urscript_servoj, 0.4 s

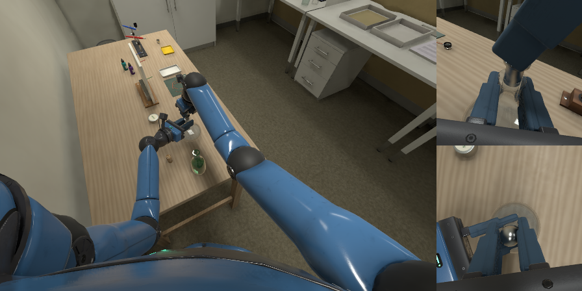R joints -35 54 49 6 -78 165, 660 217 161, 27 32 -91, 77 -64 0, 23. L joints 15 8 88 65 -49 111, 660 215 100, 84 -48 -25, -50 -87 0, 26. Torso joints 652. Camera 100 8 765, 55 7 -83, 12 -99 0
servoj([-0.6069, 0.9365, 0.8525, 0.1129, -1.3664, 2.8743]) # right
rq_move(193) # right
servoj([0.2652, 0.1408, 1.5289, 1.1342, -0.8573, 1.9420]) # left
rq_move(184) # left
set_torso([0.652])

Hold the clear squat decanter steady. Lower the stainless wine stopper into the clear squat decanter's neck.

servoj([-0.6073, 0.9311, 0.8071, 0.1125, -1.3161, 2.8690]) # right
rq_move(255) # right
servoj([0.2655, 0.1418, 1.5276, 1.1304, -0.8589, 1.9475]) # left
rq_move(255) # left
